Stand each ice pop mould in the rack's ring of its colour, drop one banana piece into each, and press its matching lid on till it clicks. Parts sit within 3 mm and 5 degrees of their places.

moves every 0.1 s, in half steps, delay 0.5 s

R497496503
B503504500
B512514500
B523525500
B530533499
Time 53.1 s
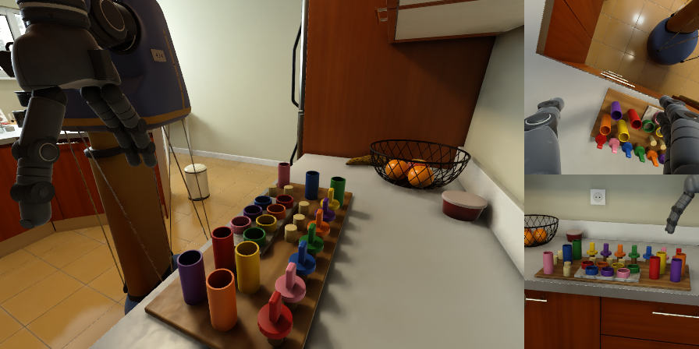C522 R444529328500600501514499599152t500408677i515590678m485590678e349389341

B532536499
B529533500
B522525501
B512513500
hold
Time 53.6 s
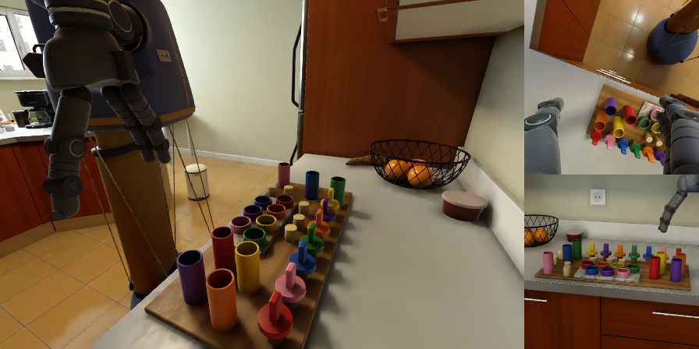C522 R453529336501600501515499599152t500408677i515590678m485590678e359389349

hold
hold
hold
hold
hold
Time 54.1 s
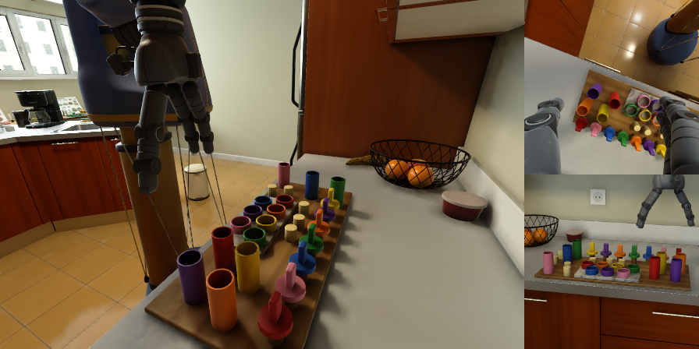C522 R464529345500600501515499599152t500408677i515590678m485590678e369389358

hold
hold
hold
R499492499500498500500t500502500i500498500m500498500
R501488496500496500500t500511500i500489500m500489500
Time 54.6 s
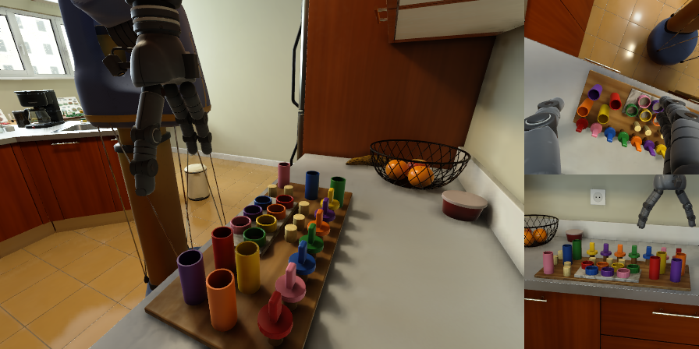C522 R465529346500600501514499599152t500408677i515590678m485590678e370389358

R503492491500494500500t500512500i500488500m500488500
R501502487500494500500t500510499i500490499m500490499
R501512482500494500500t500508499i500490499m500490499
R502518480500492500500t500506500i500489500m500489500
R502522480499492499500t500506500i500488500m500488500
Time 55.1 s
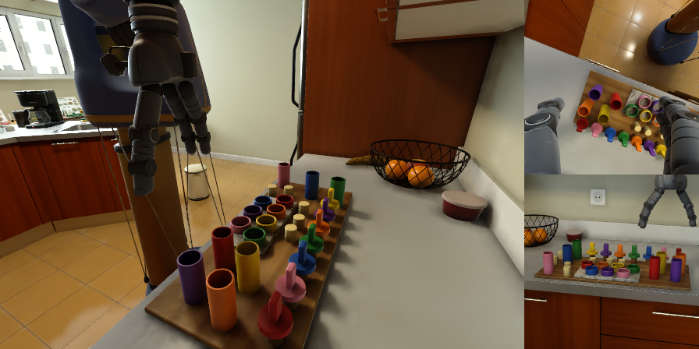C522 R465528344500600501513499599144t500416677i515582679m485582679e369389358

R502524480497492500500t500507500i500488500m500488500
R502526477497490500500t500507500i500488500m500488500
R503528476499490499500t500508500i500488500m500488500
R501530479500490500500t500508500i500488500m500488500
R501532482500490500500t500509500i500488500m500488500
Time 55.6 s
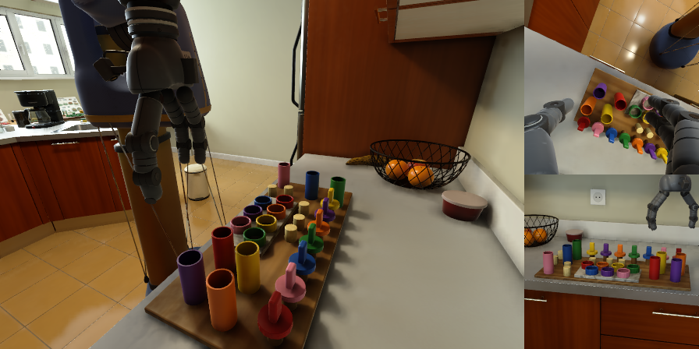C522 R466533338500600501506499600114t500428677i515565678m485565678e372391356

R501532487499492499500t500509500i500488500m500488500
R500530489497492500500t500510500i500488500m500488500
R500528494497492500500t500509500i500490500m500490500
R500526497499492499500t500511500i500495500m500495500
R499524499499494499500t500512500i500496500m500496500
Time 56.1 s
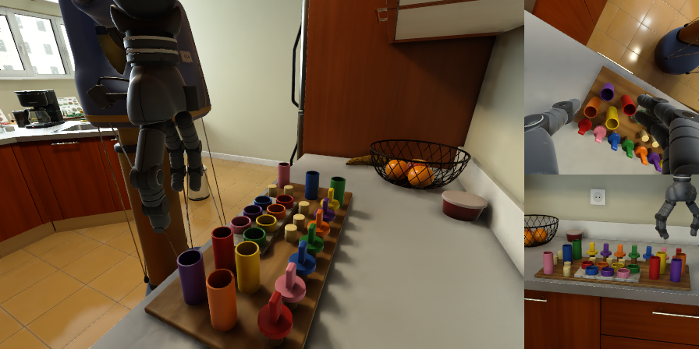C522 R467541332500600501497499600086t500439677i515548678m485548678e376397353

R497522500500496500500t500512500i500498500m500498500
R497520503500498500500t500501500i500497500m500497500
R499518504t500503499i500495499m500495499
R499514504t500502500i500499500m500499500
R499512501t500506499i500498499m500498499
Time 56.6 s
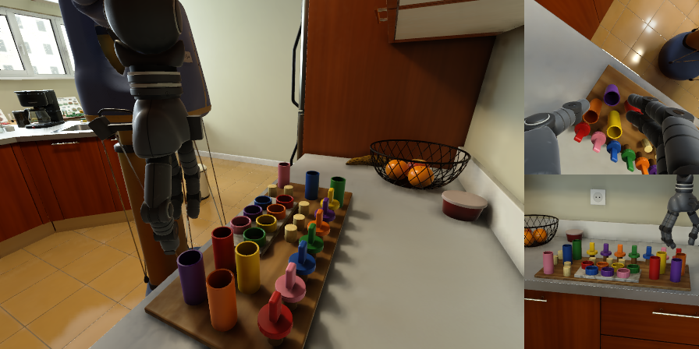C522 R468550330500600500489500599055t500458677i515535678m485535678e378402350

R499510501t500502500i500502500m500502500
R497508503t500502500
hold
R499498504
hold
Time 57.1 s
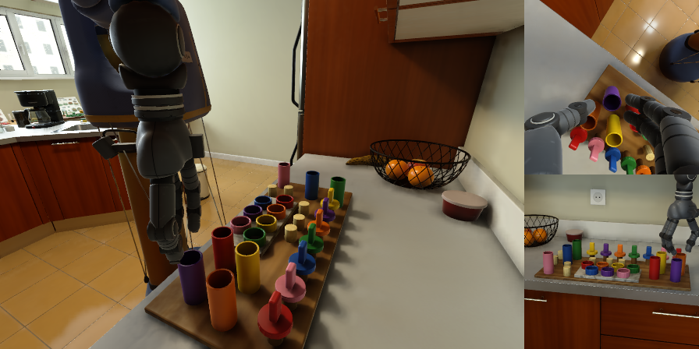C522 R468555330500600500489500599046t500463676i515532678m485532678e379406348

hold
hold
hold
hold
R499494504
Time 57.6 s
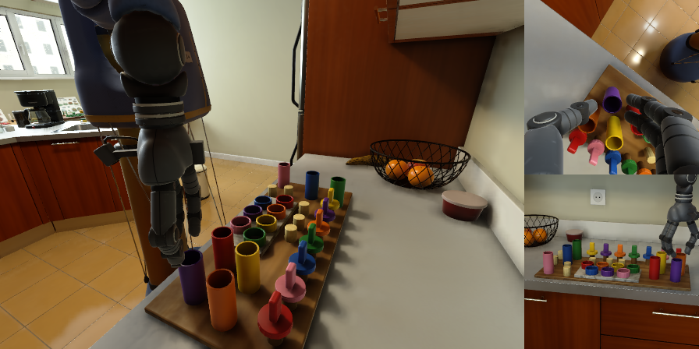C522 R468557330500600500489500599046t500465676i515533678m485533678e379407348

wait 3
R499510501
R500522500
R500528500
R500524500
R500518503
R499510504
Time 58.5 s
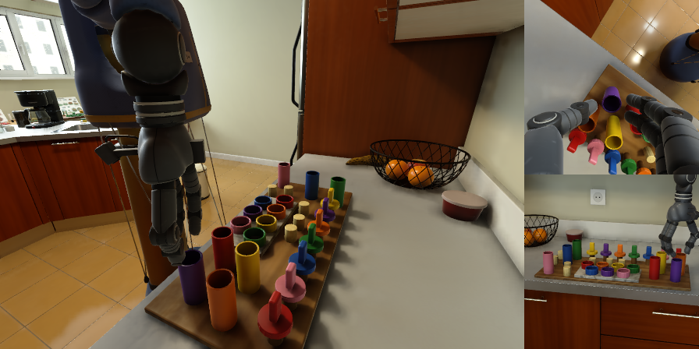C522 R468557330500600500489500599046t500465676i515533678m485533678e380407348

R497502503
hold
hold
R499500501t500504500i500497500m500497500
R500502500i500496500m500496500
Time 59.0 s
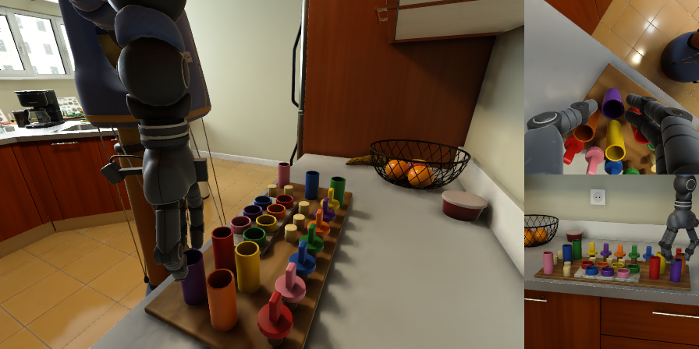C522 R468564330500600500489500599046t500465676i515533678m485533678e381413346

Rt500504500
Rt500504500i500496500m500496500
Rt500504500i500496500m500496500
Rt500504500m500501500
Rt500499500i500496500m500501500
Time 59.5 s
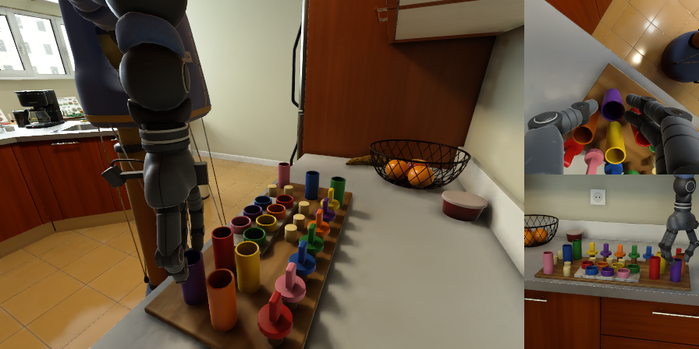C522 R468565329500600500489500599040t500468676i515530678m485531678e381413345

R497492503i500496501
R499474504
R499450504500502500500i500496500
R500428508500504500500i500494500
R503418517500506500500e494454519
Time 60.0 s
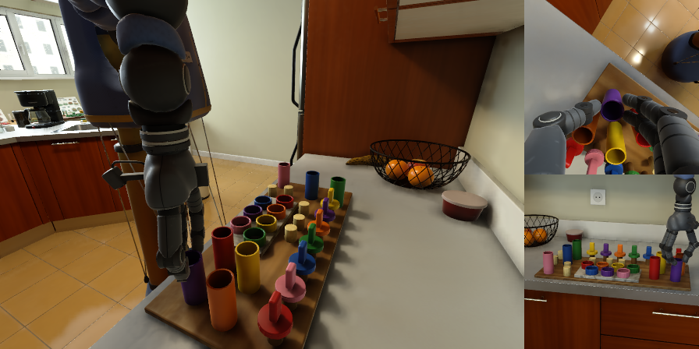C522 R468565330500600500489500599035t500471677i515526677m485531678e381413345

R511414532500508500500i500495500
R517416549500510500500i500494500
R525436570500510500500i500495500
R529462584501508501500i500494500
R533488594501508501500i500494500
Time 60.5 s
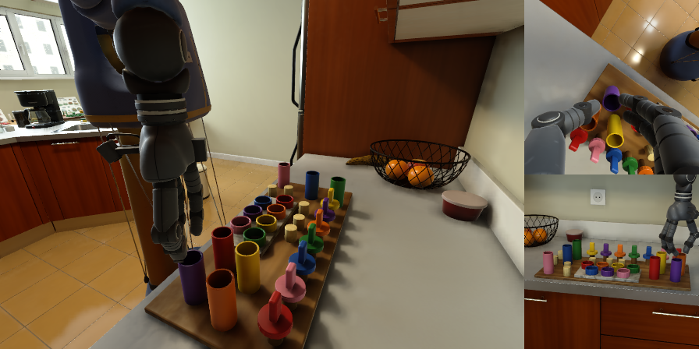C522 R469551331500600500492500600033t500469676i515519678m485530678e379403349

R535506595501508501500i500494500e529532481
R533518596501510499500t500502500i500499499m500498500e536540479
R532524595501510499500t500506499i500497498m500495499e540546477
R527522582501508499500t500505500i500498500m500495500
R524520571503506500500t500504500m500496500e535558477
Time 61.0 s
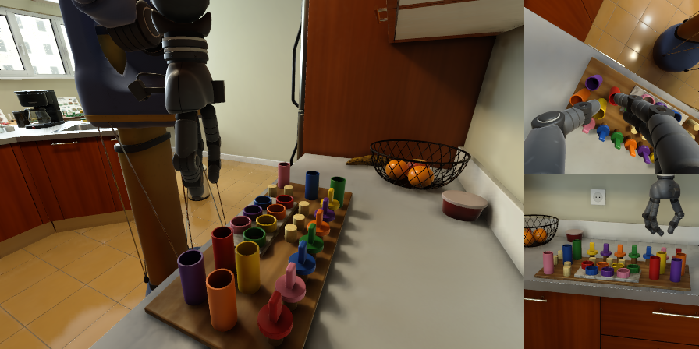C522 R477538352500600499501501600028t500469676i515510678m485530678e380399351

R521518566501506499500t500504501m500496501e532556480
R521518563500506500500t500504500m500496500e540538486
R522516561500504500500t500505500m500495500e554504498
R522518559501504499500t500505500m500495500e557482506
R518522555501506499500t500505500m500495500
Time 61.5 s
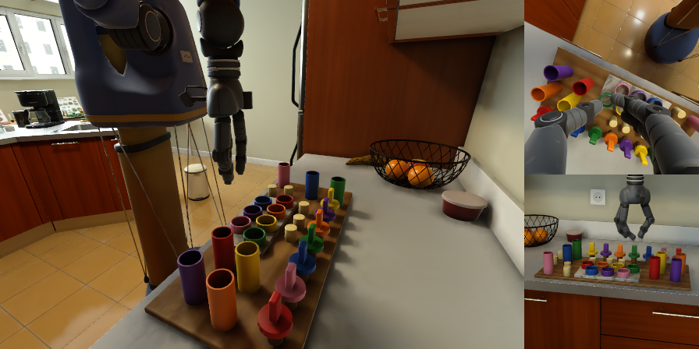C522 R485544374500600500509500600018t500475676i515507678m485525678e390410346

R511526541t500505500m500495500
R505528521501502499500t500505500m500495500
R500520506501502499500t500505500m500495500
R499506501t500505500m500495500
R497498503t500505500m500495500
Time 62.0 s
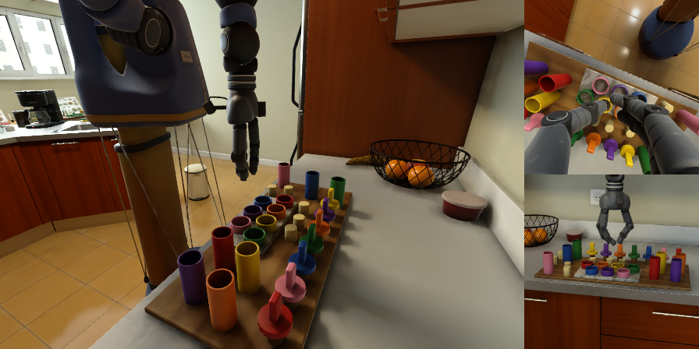C522 R490550388499600499513501599008t500482677i515506678m485519678e407409346

Rm500495500
Rt500501500m500498500
R496490496500498500500t500497500i500502500m500502500
R491480481500496500500t500487501i500513501m500512501
R483478460500492500500t500478500i500521500m500521500
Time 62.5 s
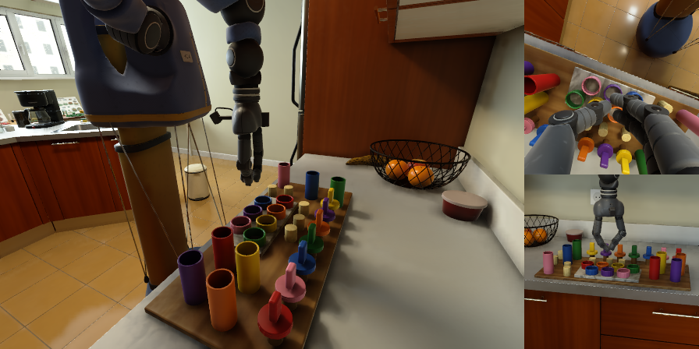C522 R491555391500600500515500599000t500490677i515506678m485511678e411411346

R476488440500488500500t500478500i500524500m500521500e442508495
R470498423500488500500e451480506
R467498412499486501500e455470510
R465498408497484500500e456478509
R464502407497484500500e458482507
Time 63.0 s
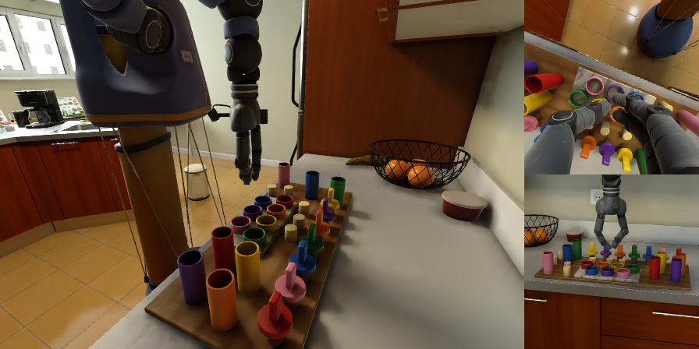C522 R489552386500600500512500599018t500479677i515517679m485520679e404412345

R464500404497486500500e465480508
R464500404499486501500e473482508
R465500408499486501500e482484508
R468500413499486499500e488486508
R472502425499488499500
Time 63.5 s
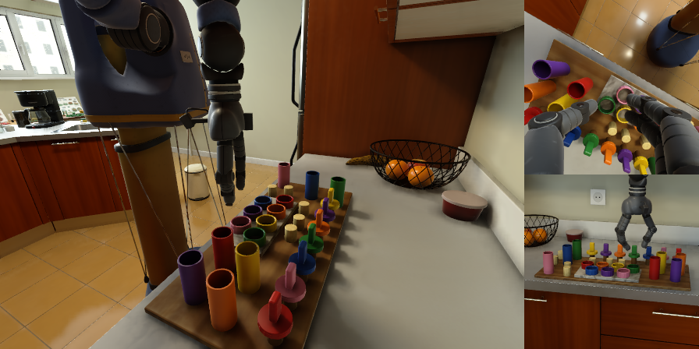C522 R481553362500600501498499600047t500465677i515534678m485534678e391406347

R475504439497490500500
R481512455497492500500
R488520475499494501500
R494520492
R497510500
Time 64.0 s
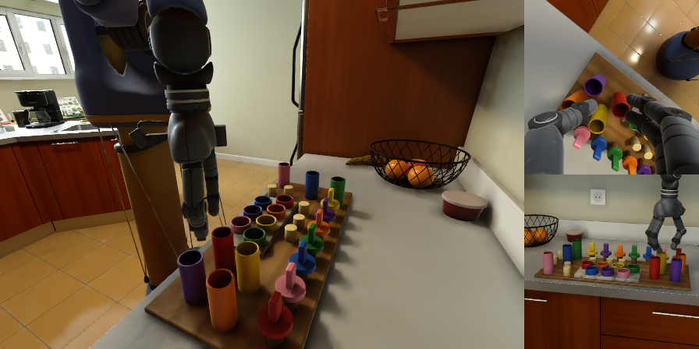C522 R473554337500600501485499599047t500464677i515534678m485534678e385401350

R499498504499500499500
R499494504
hold
R497502503
R499514501
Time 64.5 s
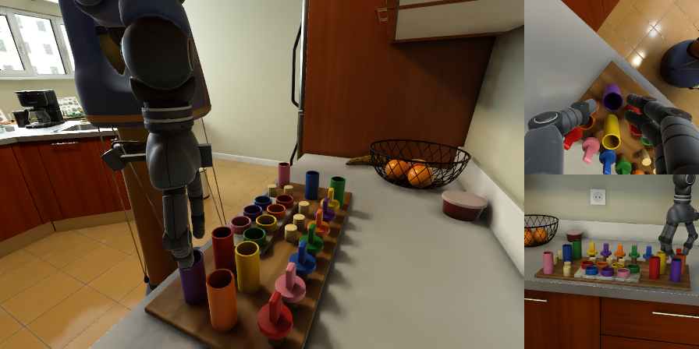C522 R470559330500600501480499598047t500464677i515534678m485534678e386403349

R500524503
R500526503
R497522503
R497514503
R497506503
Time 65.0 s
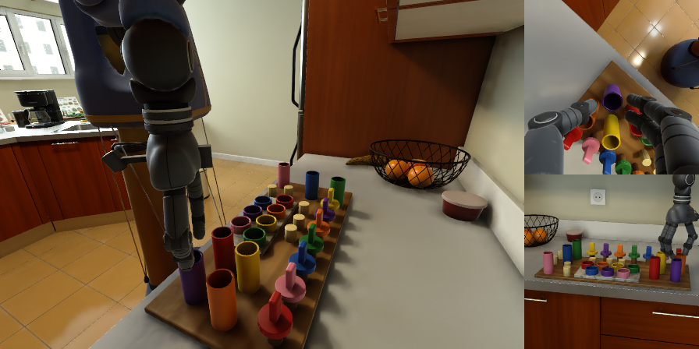C522 R470560330500600500480500598047t500464677i515534678m485534678e386404348

hold
hold
hold
R501500501t500506500i500494500m500494500
R500502500
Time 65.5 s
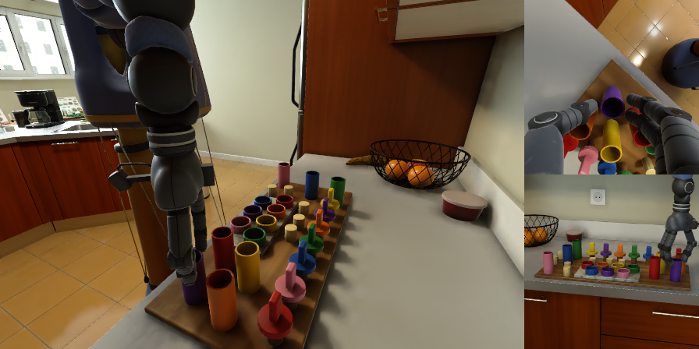C522 R470566330500600500480500598047t500464677i515534678m485534678e387409346

R499502501t500506500i500494500m500494500
Rt500506500i500494500m500494500
Rt500506500i500498500m500494500
Rt500502499i500498499m500498499
Rt500505498i500495498m500497498
R499494501t500508497i500492498m500494498
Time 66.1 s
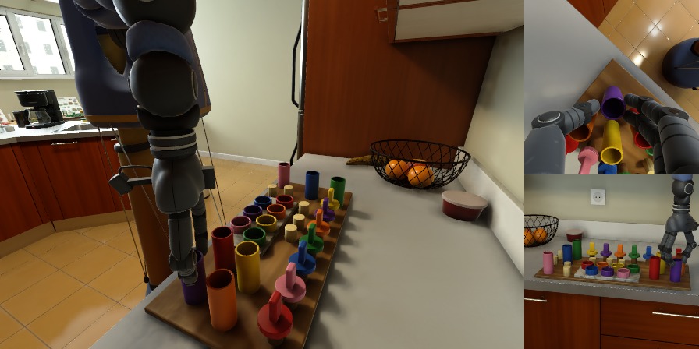C522 R470567330500600500480500598036t500470677i515528678m485528678e387410346

R497474503t500507498i500494499m500495499
R499452504500502500500m500495499
R502430510500504500500i500494498
R503418517500506500500t500507498
R510412531500508500500t500508498e492450523
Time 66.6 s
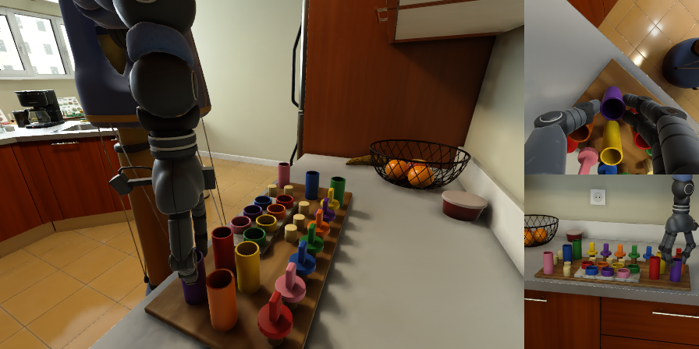C522 R470566330500600500480500598032t500472677i515527678m485526678e387410346

R515416549500510500500t500509497i500493498m500494498
R524436568500510500500m500493498
R530460585501508501500i500492498
R532488592501508501500
R535506595503508500500e531526485
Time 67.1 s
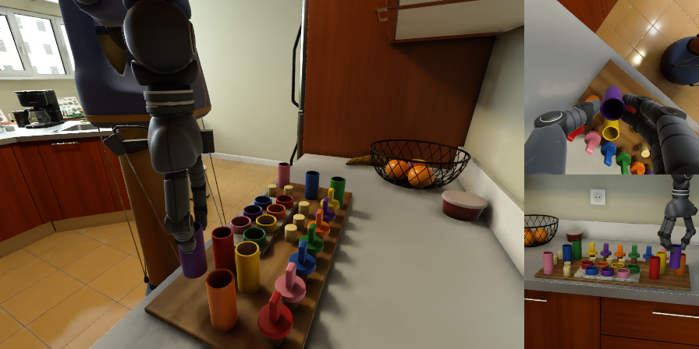C522 R472549333500600500485500599032t500472677i515527678m485526678e384397352

R535518595501510499500e537534480
R532524595500510500500e544538478
R530526594501508499500e550540481
R530526591501508499500e546554477
R527524582501508499500e546552480
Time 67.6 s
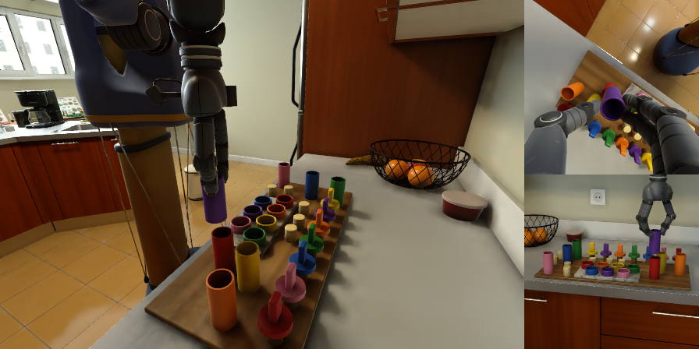C522 R481541358500600500494500600031t500473676i515527678m485526678e387395352

R524524577501508499500
R521522566501506499500
R518524555501504499500
R511526535501504499500
R503526517
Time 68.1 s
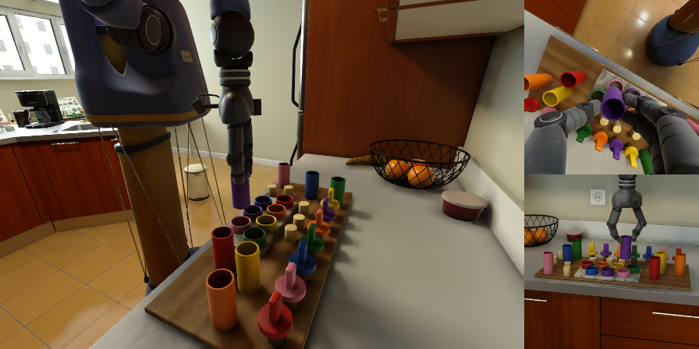C522 R489549381500600499502501600031t500473676i515527678m485526678e401405347

R500516506
hold
hold
hold
hold
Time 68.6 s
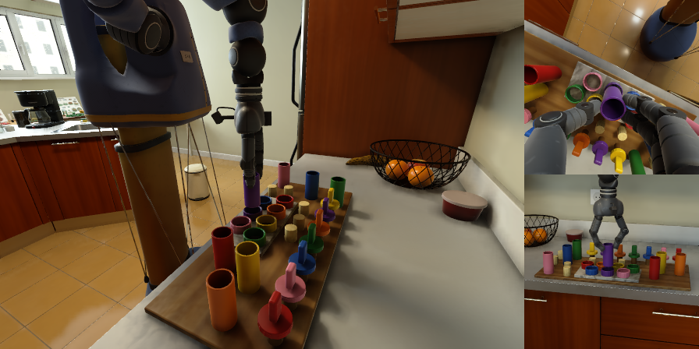C522 R492556391500600499506501600031t500473676i515527678m485526678e415407348

R499500501
R496504502
R496506502
R497506503
R499506504
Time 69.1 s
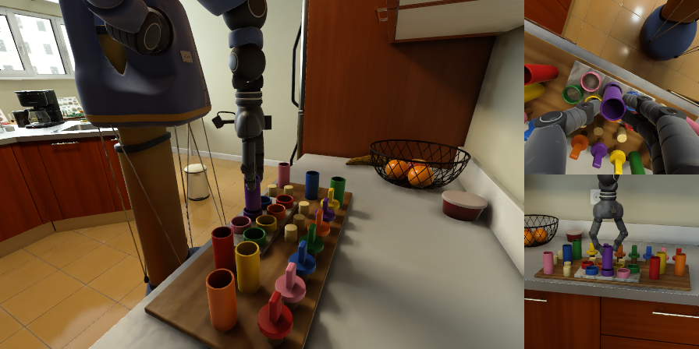C522 R492557391500600500506500600031t500473676i515527678m485526678e415408348

R499506504
R499508501
R499508501
R497508503
R497506503
